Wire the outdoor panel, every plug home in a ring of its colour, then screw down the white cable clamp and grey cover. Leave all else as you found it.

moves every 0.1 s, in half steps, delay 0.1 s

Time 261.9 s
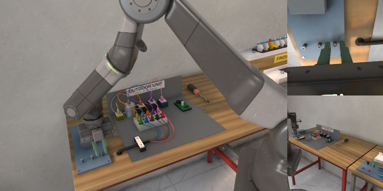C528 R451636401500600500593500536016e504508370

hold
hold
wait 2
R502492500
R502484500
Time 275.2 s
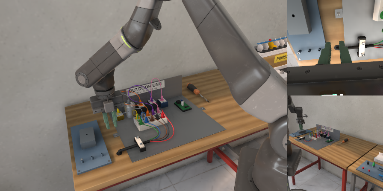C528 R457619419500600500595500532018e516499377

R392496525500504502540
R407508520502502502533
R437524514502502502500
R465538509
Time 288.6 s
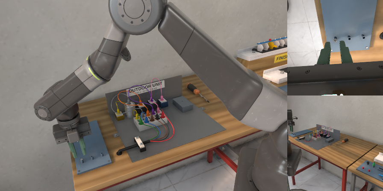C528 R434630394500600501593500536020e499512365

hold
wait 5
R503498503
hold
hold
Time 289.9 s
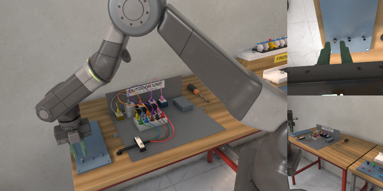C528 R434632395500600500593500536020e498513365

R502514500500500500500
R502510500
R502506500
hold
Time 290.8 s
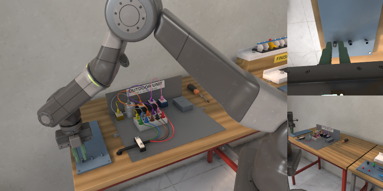C528 R434636395500600500593500536014e497515366

hold
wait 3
R502492500
R502486500
R502478500
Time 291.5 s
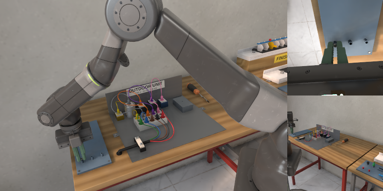C528 R434635395500600500593500536008e497515366

R502476500
R504476501
R511476505
R534470512
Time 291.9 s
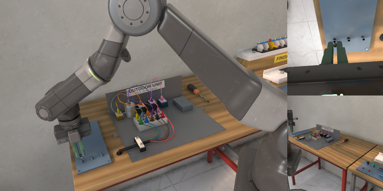C528 R434630395500600500593500536008e499513365

R559464520
R589462531
R610464539
R624464542
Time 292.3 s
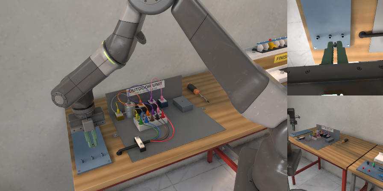C528 R449623401500600500593500536008e507504367

R626466543
R625468545
R623468546
R619472552
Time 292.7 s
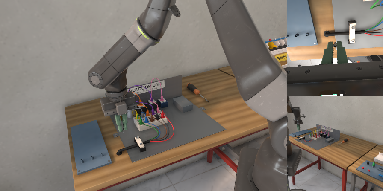C528 R475616410500600500593500536008e524492371

R617478562
R613484571
R609488578
R608490584
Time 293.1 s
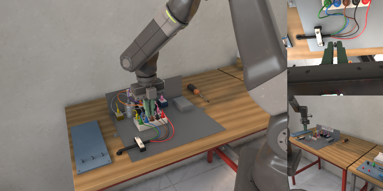C528 R500612423500600499593501536008e539485375

R606494586
R597496588
R588502590
R569512592
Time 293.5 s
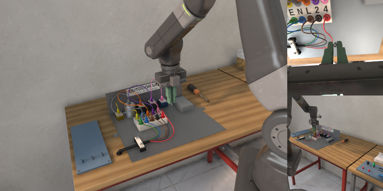C528 R521611442500600499593501536008e548484384

R550520595
R537528599
R529532599
R524534592
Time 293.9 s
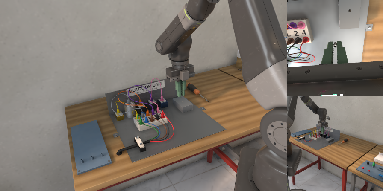C528 R532616462500600499593500536008e550490398

R521534579
R516532555
R509530531
R506522512
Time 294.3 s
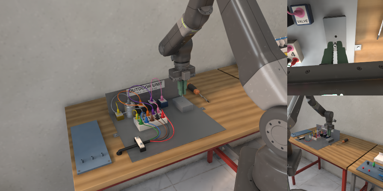C528 R536624477500600499593500536008e549499412

R502516502
R500506498
hold
hold
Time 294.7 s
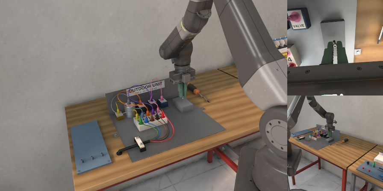C528 R536627479500600500593500536008e549502415

hold
hold
hold
R499498496
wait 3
R501500496
R499506496
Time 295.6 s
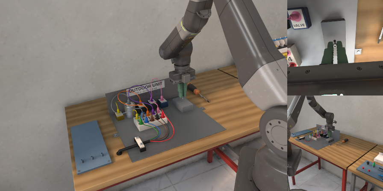C528 R536627478500600500593500536008e549502414

R499510496
R499510496
R501510496
R500510498
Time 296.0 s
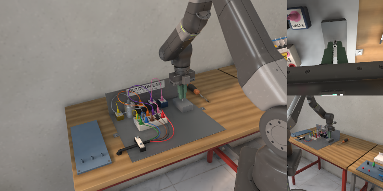C528 R536629478500600500593500536008e548503415

R500508498
R500508498
R500508498
R500510498
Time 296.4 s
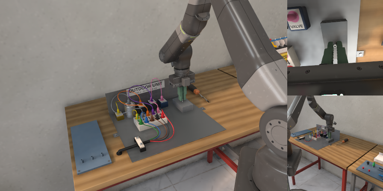C528 R536631478500600500593500536008e547504416

R500498498
hold
hold
hold
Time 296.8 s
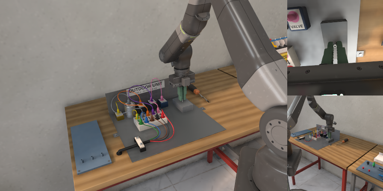C528 R536631478500600500593500536008e548504416

hold
hold
R503498497
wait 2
R500496498
hold
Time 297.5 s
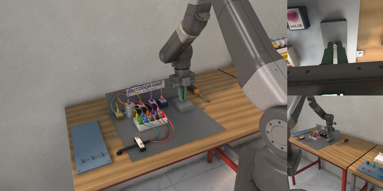C528 R536631478500600500593500536008e548503416

hold
R500500498
R500502498
R500504498
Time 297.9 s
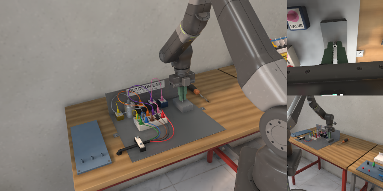C528 R536630478500600500593500536008e548503416

R500506498
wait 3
R500504498
R502504498
R501504496
R499504496
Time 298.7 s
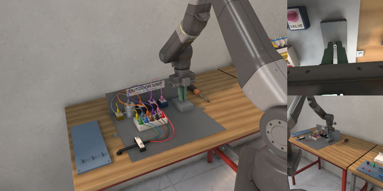C528 R536631478500600500593500536008e548504416

R498506498
hold
R498504500
hold
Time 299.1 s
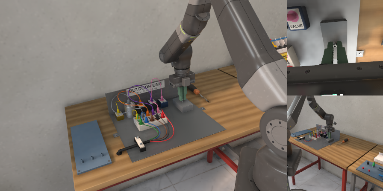C528 R536631478500600500593500536008e547504416

R500504500
R502506500
R504504499
R505506497
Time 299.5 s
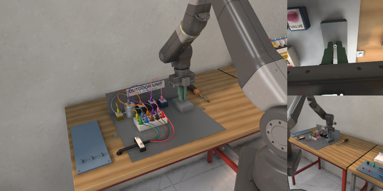C528 R536631478500600499593500536008e547504416

hold
R505504495
R506504493
R504506491
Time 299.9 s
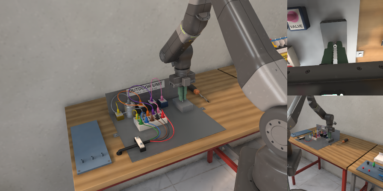C528 R536631478500600500593500536008e548503416

R502506490
R500504490
R498506489
R496506489
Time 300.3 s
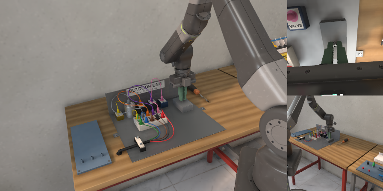C528 R536630478500600501593500536008e548503416

R494506490
hold
R497506495
R495506497
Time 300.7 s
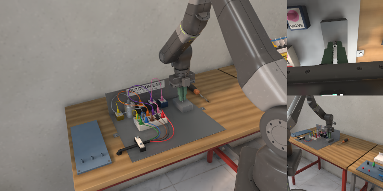C528 R536630477501600501593499536008e547503415

hold
R496506501
R495506503
R495504503
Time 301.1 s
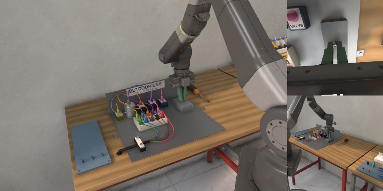C528 R536630477501600500593499536008e547504416

R497504503
R502506502
R504506499
R507506497
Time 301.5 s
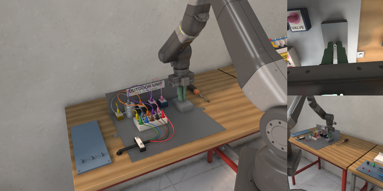C528 R535630478500600500593500536008e547504416

R509504498
R511506496
R512506494
R503502495
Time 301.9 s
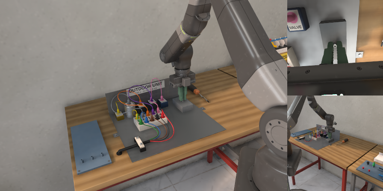C528 R536631478499600500593501536008e548504417

R501500496
R498502498500500500500
R498504498
R500506498
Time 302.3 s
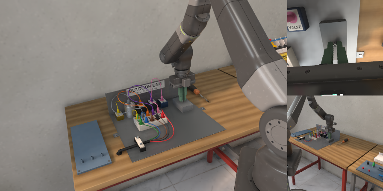C528 R536632478499600500593501536008e548504417

R500506498
R500508498
R500510498
hold
R501508496498500502500
hold
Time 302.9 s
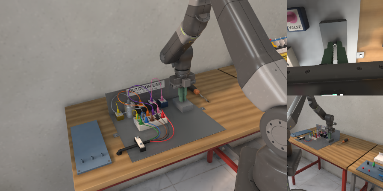C528 R536632478499600500593501536008e548504417

R501506496
R500498498
hold
hold
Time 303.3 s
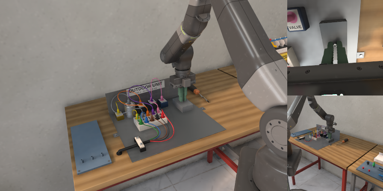C528 R536632478499600499593502536008e548504417

hold
hold
R500498498502500500510
hold
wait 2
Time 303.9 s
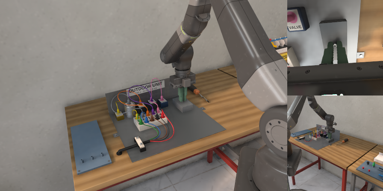C528 R536632478499600499593502536014e548504417

hold
R500494498
R500486498
R511470496
